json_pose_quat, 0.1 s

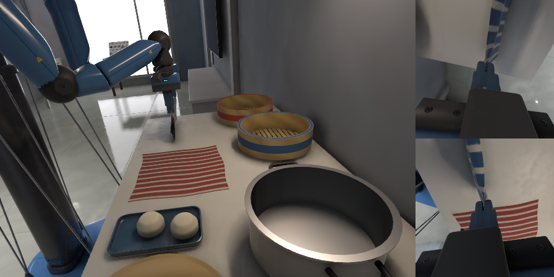R 415 85 131, 1 2 -100, 100 9 1, 2. L 395 303 131, 10 2 -100, -99 -9 -10, 2. Base. Camera 574 -751 390, -4 91 -42, 100 0 -9
{"right": {"position": [0.415, 0.085, 0.131], "rotation": [0.002, -0.675, -0.738, -0.010], "gripper": 0.002}, "left": {"position": [0.395, 0.303, 0.131], "rotation": [0.040, -0.736, 0.675, -0.028], "gripper": 0.002}, "base": [0.000, 0.000, 0.000]}

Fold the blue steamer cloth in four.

{"right": {"position": [0.456, 0.089, 0.116], "rotation": [0.001, -0.675, -0.738, -0.002], "gripper": 0.000}, "left": {"position": [0.436, 0.307, 0.116], "rotation": [0.018, -0.737, 0.676, -0.013], "gripper": 0.006}}
